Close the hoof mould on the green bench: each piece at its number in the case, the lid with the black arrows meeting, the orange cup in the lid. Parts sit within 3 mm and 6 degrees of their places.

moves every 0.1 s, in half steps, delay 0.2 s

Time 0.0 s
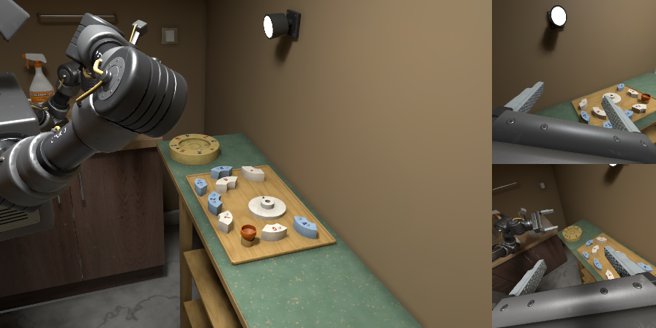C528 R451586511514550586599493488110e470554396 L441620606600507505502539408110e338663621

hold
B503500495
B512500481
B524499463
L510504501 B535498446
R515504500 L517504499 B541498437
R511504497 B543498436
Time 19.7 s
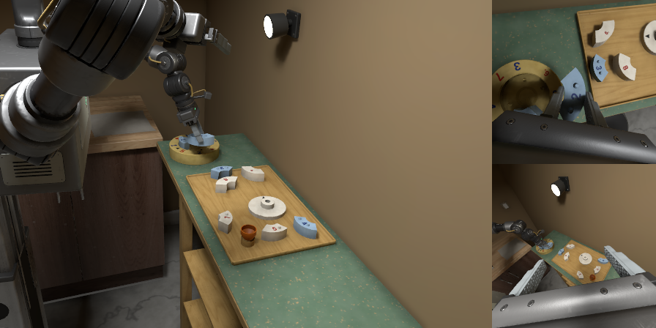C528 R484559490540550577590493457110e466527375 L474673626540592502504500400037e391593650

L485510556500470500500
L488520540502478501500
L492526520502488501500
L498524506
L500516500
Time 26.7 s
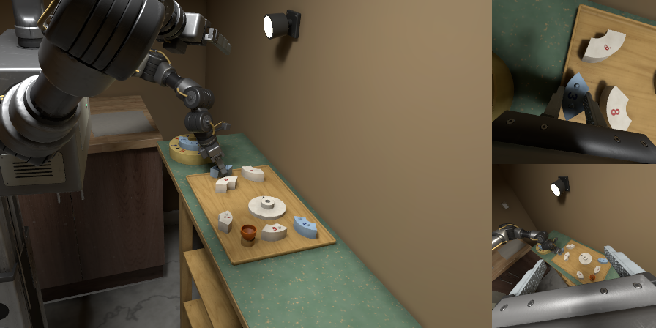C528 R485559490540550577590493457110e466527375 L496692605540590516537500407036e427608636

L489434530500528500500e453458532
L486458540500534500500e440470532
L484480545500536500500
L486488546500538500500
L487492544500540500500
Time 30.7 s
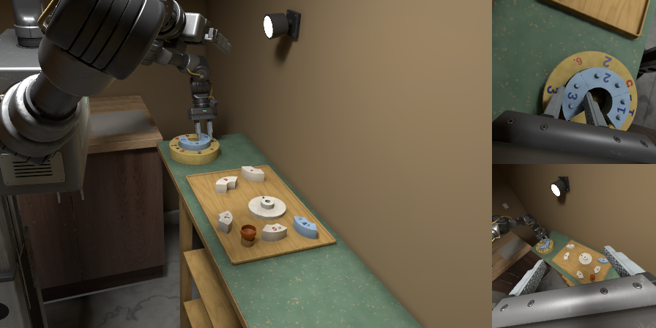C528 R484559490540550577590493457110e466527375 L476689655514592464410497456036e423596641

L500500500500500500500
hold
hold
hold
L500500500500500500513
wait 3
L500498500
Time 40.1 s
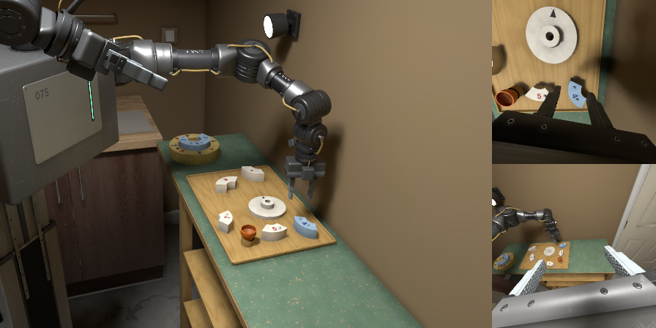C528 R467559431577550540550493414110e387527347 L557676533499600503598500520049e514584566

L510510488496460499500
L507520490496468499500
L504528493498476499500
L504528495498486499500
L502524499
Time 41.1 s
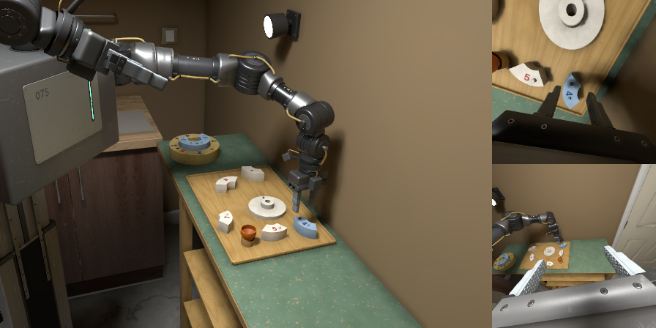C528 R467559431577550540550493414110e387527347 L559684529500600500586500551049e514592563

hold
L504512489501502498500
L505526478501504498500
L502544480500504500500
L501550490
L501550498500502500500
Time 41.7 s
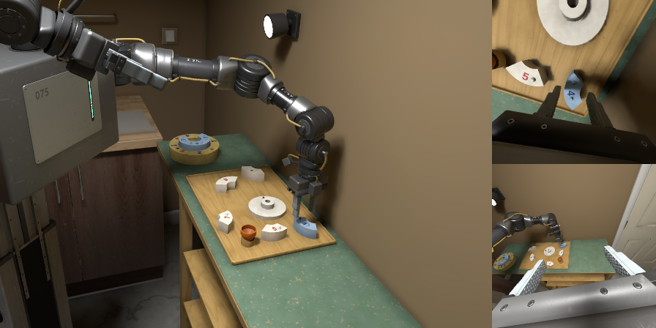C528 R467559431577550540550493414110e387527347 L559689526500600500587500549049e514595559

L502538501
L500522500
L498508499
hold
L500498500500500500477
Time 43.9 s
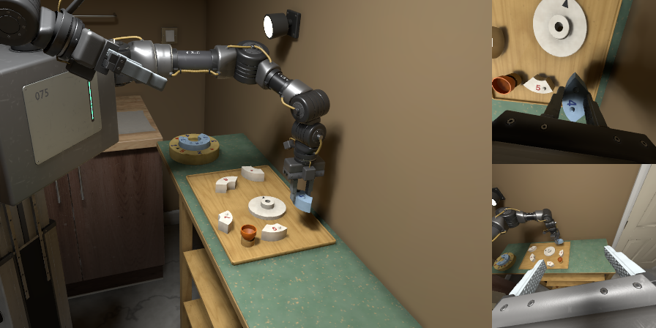C528 R467559431577550540550493414110e387527347 L555676533500600501598500520036e512585570

L479494529500540500500
L479492529500538500500e488484534
L479492529500538500500e487482536
L479492527500538500500e486488531
L479494527500538500500e485490535
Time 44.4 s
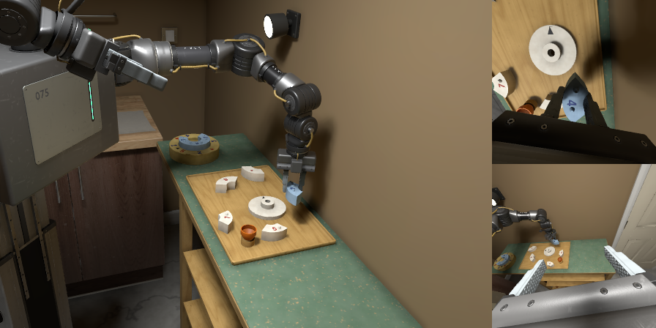C528 R467559431577550540550493414110e387527347 L549674540500600500599500486036e509581579

L479494527500538500500e484490531
L479492529500538500500
L479492529499538502500
L479490527500536500500
L482494526500534500500
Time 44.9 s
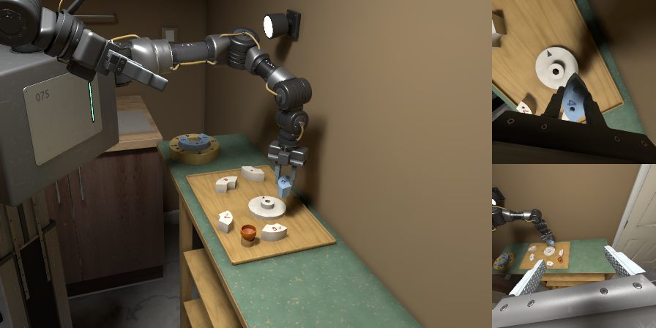C528 R467559431577550540550493414110e386528347 L544673547500600500588500453036e505579587

L486496519500526500500
L490496514500518500500
hold
hold
hold
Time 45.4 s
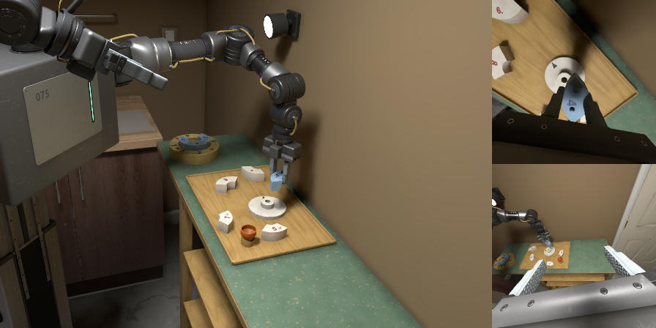C528 R467559431577550540550493414110e386528347 L541672552501600500576499435036e502578592

B500500503
B500500512
B500500526
L499500504 B500500541
B500500553
R502500507 L498500506 B500500563
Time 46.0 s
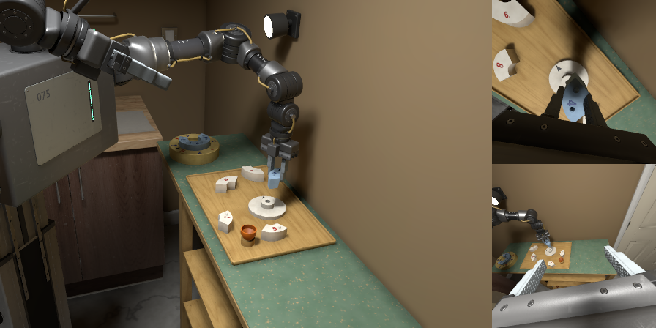C528 R470559435575549544554493416110e396528348 L537672559501600500579500439036e495578600

L499500504 B500500570
B500500574
L498498501 B500500575
B500500577
B500500573
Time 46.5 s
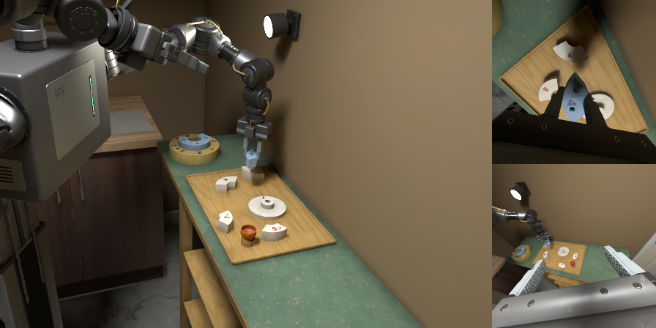C528 R480559459562550561573493432110e431527356 L515672596500600500592500460036e462578626

B500500569
B500500559
L501498498 B500500548
L501498496 B500500537
L504498495 B500500524
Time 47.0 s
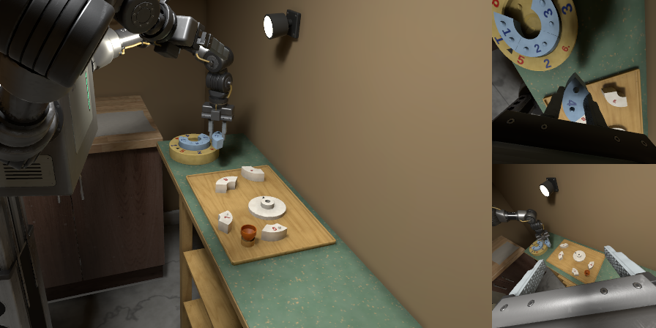C528 R485559484545550574587493452110e460527372 L484672626501600500599499484036e428578641

hold
R500500494 L503498497
hold
hold
hold
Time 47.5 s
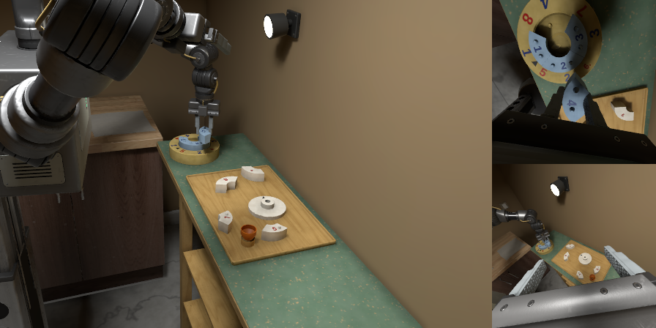C528 R485559490541550577590493457110e465528375 L477672631501600500600499490036e422578642

hold
L496492507500508500500
L494486513500516500500
L492488520500524500500
L488494526500532500500
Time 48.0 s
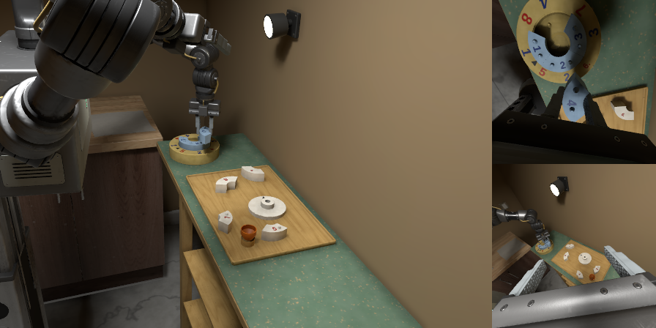C528 R485559489541550577590493457110e465528375 L476671632500600500599500486036e421578643

L486498531500536500500
L486502533500538500500
L486504533500538500500
L486504533500538500500
L486502531500538500500
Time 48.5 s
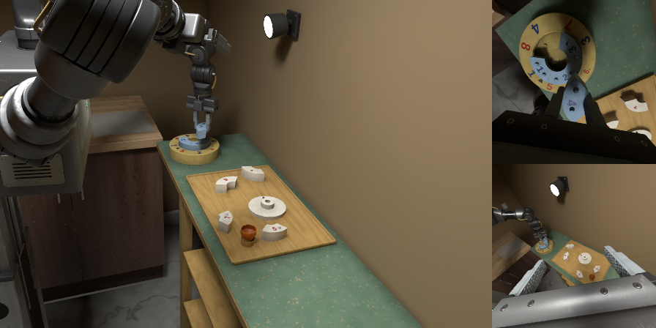C528 R484559489541550577590493457110e465528375 L473670639500600500591500457036e417577644

L486502531500538500500
L486502531502538501500
L486502531502538501500
L486502533500538500500
L486502533500538500500
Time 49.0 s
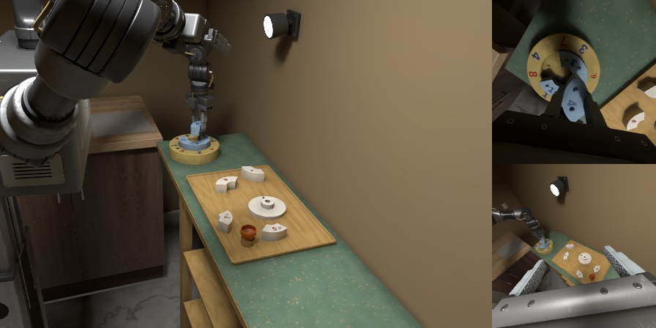C528 R484559489541550577590493457110e465528375 L470671647500600500571500429036e414577645

L486502531500538500500
L486504531500538500500
L486506531500538500500
L486510531500536500500
L488518526500530500500e495516503
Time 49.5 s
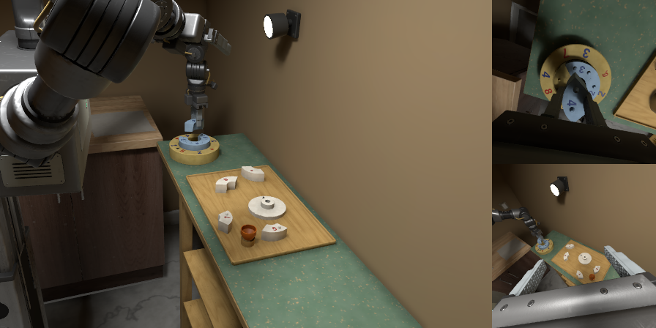C528 R484559489541550577590493457110e465528375 L466672656500600500542500409036e411578646

L492526519500522500500e494526505
L495526509502512501500
L499520502
L500512500
L500506500
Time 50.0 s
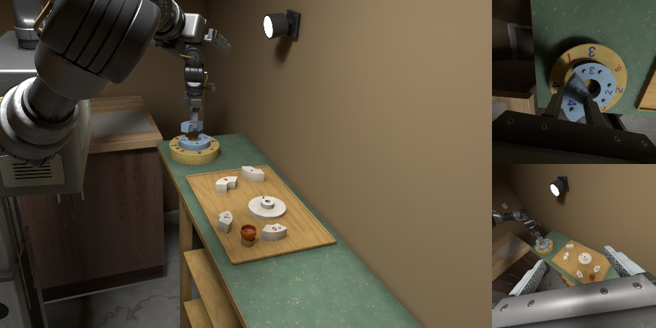C528 R484559489541550577590493457110e465528375 L464678661500600500523500403036e411582647

hold
hold
hold
L494506506498500499500
L488516513499498498500
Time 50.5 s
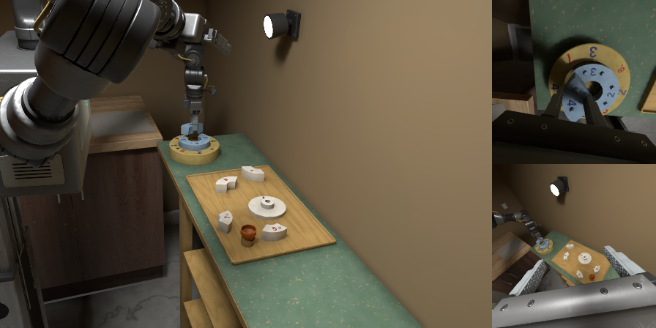C528 R484559489541550577590493457110e465528375 L464679661500600500523500403036e411582646

L489528509
L498536499
L504536495
L504530495
L502522499500500500500
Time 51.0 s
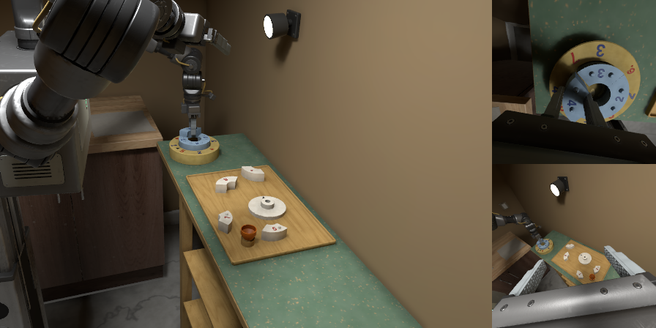C528 R484559489541550577590493457110e465528375 L463687662501600500524500403036e412586646

L498518499
L498510499
hold
hold
hold
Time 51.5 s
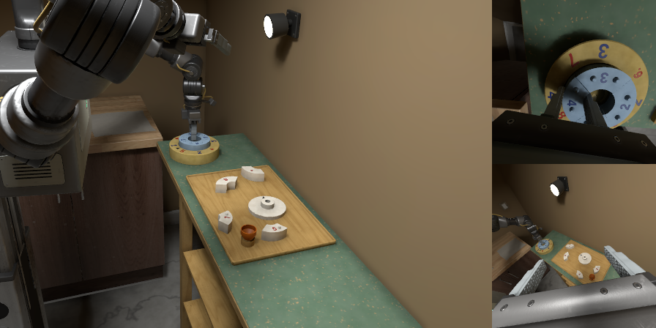C528 R484559489541550577590493457110e465528375 L463690662501600500524500403036e413588646

L500502500500500500511
hold
hold
hold
L500494500
L501474498
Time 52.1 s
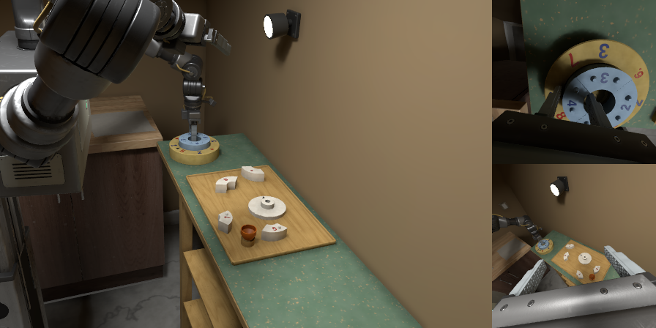C528 R484559489541550577590493457110e465528375 L463691662501600500524500403047e413588646

L501450496500500500506
L509424484501500498500
L519414466502500494500
L534428437504500489500
L545456415504500487500e498478499
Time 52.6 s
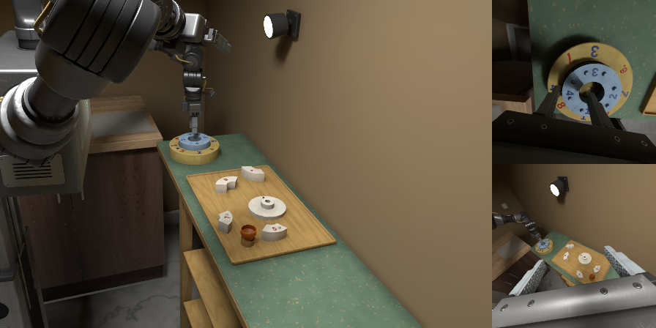C528 R484559489541550577590493457110e465528375 L465677659503600501524500403053e409582647

L553480403505500485500e514488496
L556494400503500482500e521496494
L556502400503500482500e532504491
L556500398503500482500e544504486
L554500397504500480500e554500481
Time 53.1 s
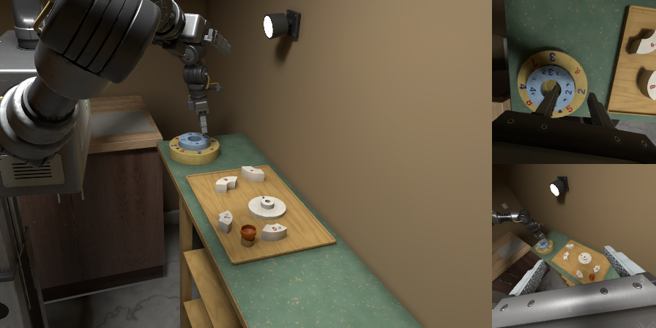C528 R485559489541550577590493457110e465528375 L478671635517598505524501403053e412580646

L553502397506500481500
L556498398505500483500
L556500398503500482500
L554500399503500484500
L551500401504500487500
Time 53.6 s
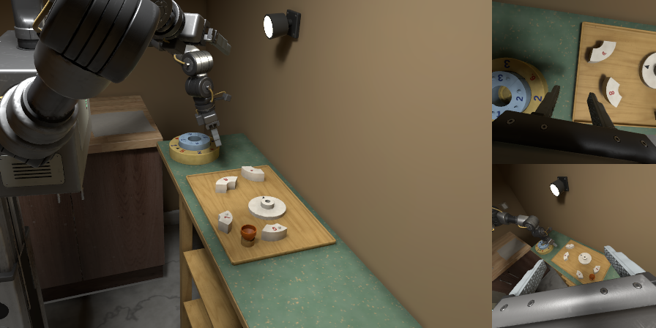C528 R484559489541550577590493457110e465528375 L492671608533594510525501403053e429580639

L551500401504500489500e591498436
L552500399503500490500
L553500397502500492500
L552500399
L552500399499500496500
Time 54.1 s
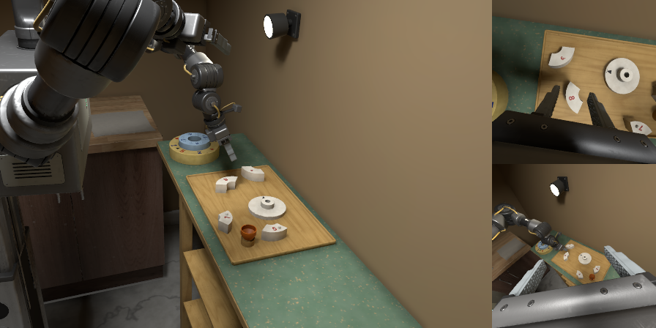C528 R484559489541550577590493457110e465527375 L506671582542590512525502403053e452581622

L550500398e569498406
L549502396
L550500398
L551500396
L550500398
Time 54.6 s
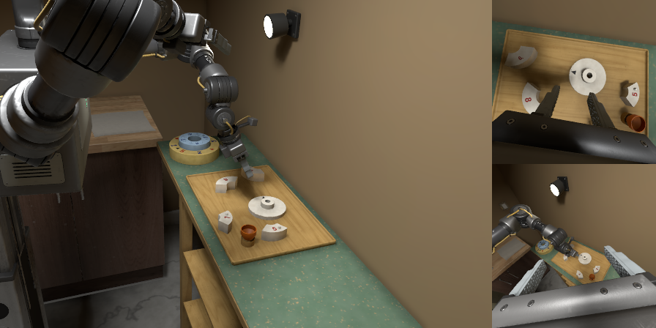C528 R484559489541550577590493457110e465527375 L519672555543589512525501403053e469582597

L549502400498500499500
L549504400
L548510400
L546520403
L535536425
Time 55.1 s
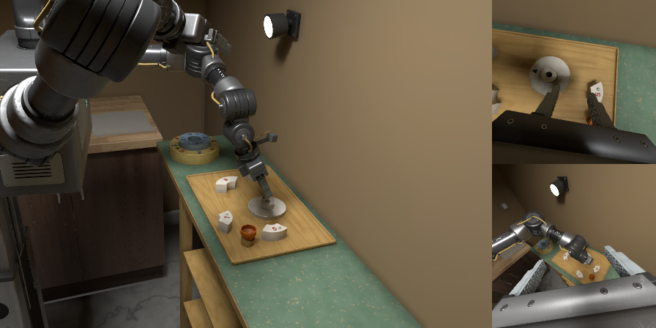C528 R485559489541550577590493457110e465527375 L532673529543590512525500403053e478586570

L523548453
L512542481498502499500
L503532497
L499516504
hold
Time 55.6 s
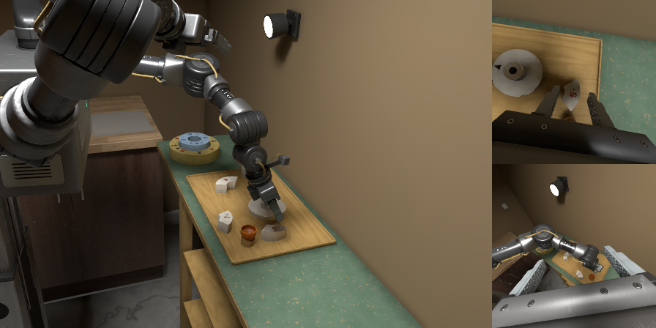C528 R485559489541550577590493457110e465527375 L538682517543590511525500403053e478594556

hold
hold
L500516500
L500534500
L498548499
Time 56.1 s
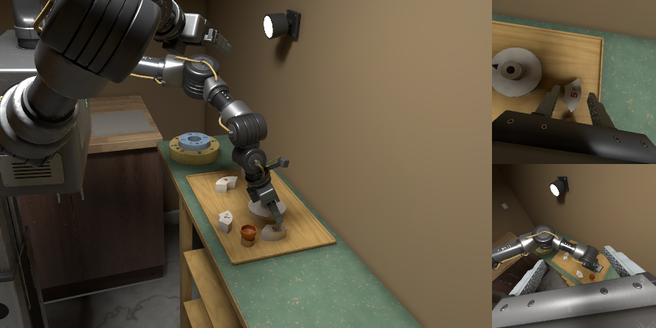C528 R485559489541550577590493457110e465527375 L538684517543590511524500403053e478595556

L498550499501500498500
L497544497e497526482
L499534498
L498518499
hold
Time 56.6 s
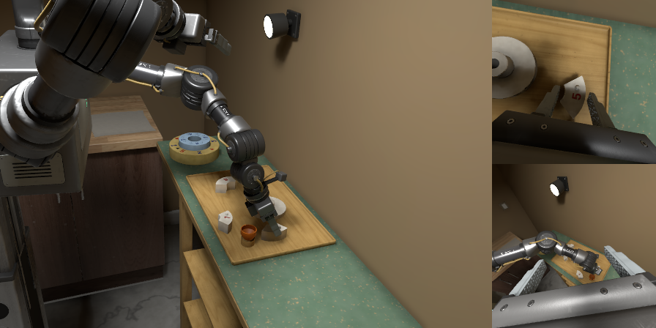C528 R485559489541550577590493457110e465527375 L538696517544589511525500403053e477603553

hold
L500500500502500501478
hold
L500500500500500500500
hold
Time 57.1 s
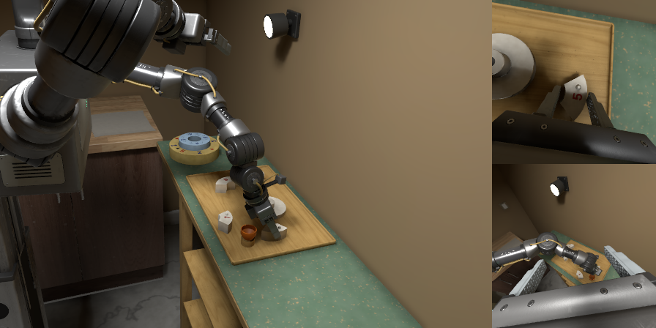C528 R485559489541550577590493457110e465527375 L538697517543589512524501403041e477603552

hold
hold
L500474500
L497446503
L487422521500504500500
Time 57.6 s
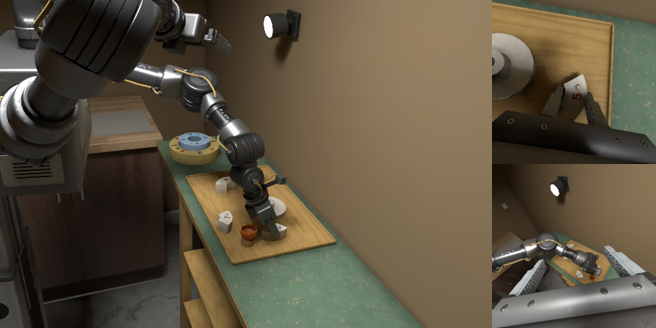C528 R485559489541550577590493457110e465527375 L538695517544589511524500403040e477602553

L471418546500508500500
L457434573500512500500
L447458592499514502500
L440480601499516502500
L440488601499518502500e464472625
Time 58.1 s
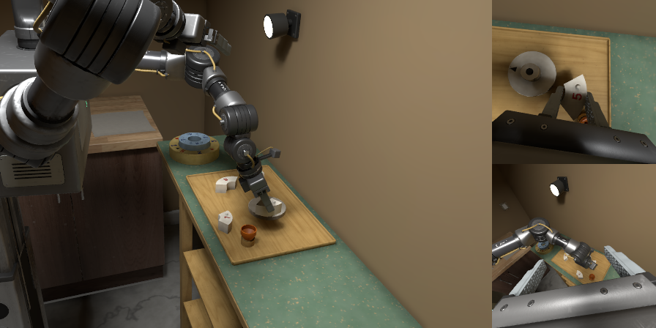C528 R484559489541549577590493457110e465528375 L529678530545589508517500401040e477589575

L437492602500518500500
L440490601500516500500
L438494600499516502500
L440492599499518502500
L440492601500518500500
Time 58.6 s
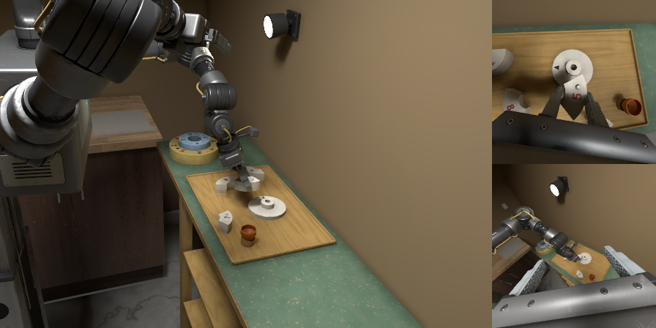C528 R485559489541549577590493457110e465527375 L514676556545589501502500400040e464584607

L440492601500516500500e405492605
L438492600500516500500e395490597
L439490598500518500500
L439490598500518500500
L439492598500516500500
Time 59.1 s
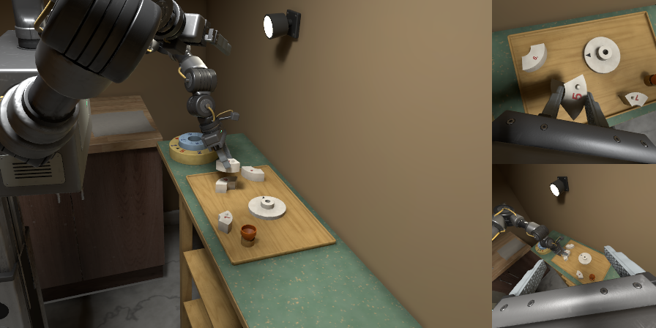C528 R485559489541550577590493457110e465528375 L498673582545589494486500401040e438582634

L438492600500516500500
L440492601500518500500
L440492601502518501500
L441490597502516501500e390496523
L441490597500516500500
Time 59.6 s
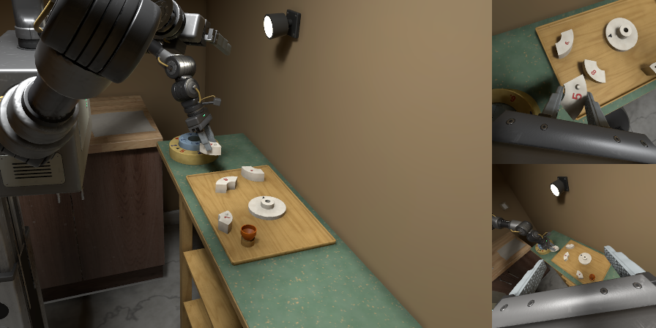C528 R484559489541550577590493457110e465528375 L482671608543589487471500404040e405584648

L440490599500518500500
L438494600499518502500
L441498597502516501500
L450510581502514501500
L463520560500510500500
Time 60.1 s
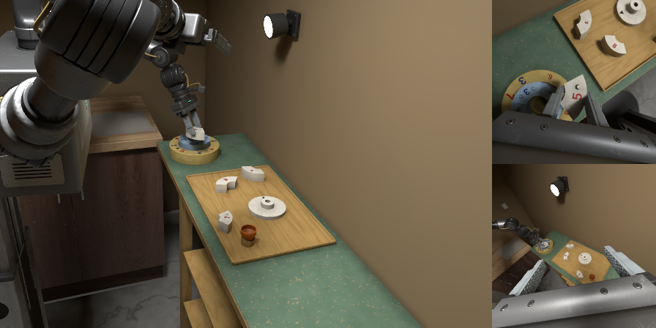C528 R484559489541550577590493457110e465528375 L467670634540589480457500410040e381585651

L479524533499506502500
L492524512
L500516500
hold
hold
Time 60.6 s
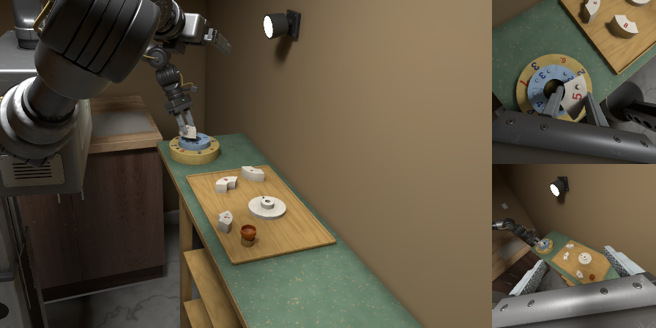C528 R485559489541550577590493457110e465528375 L461675642539590478452499412040e378587650

hold
L500498500
L500500500
L500514500501500498500
L500528500
L500530500
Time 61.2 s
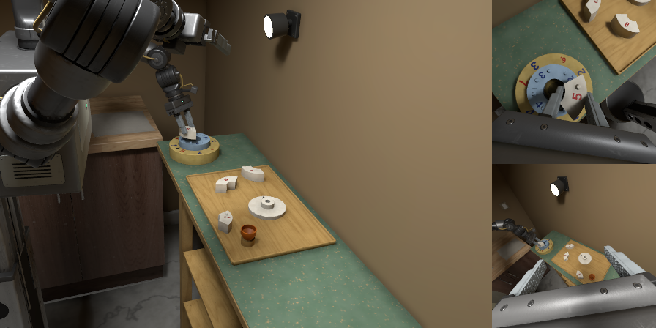C528 R484559489541550577590493457110e465528375 L461675642539590478452500412040e378587650

L500522500
hold
L501504498
hold
hold
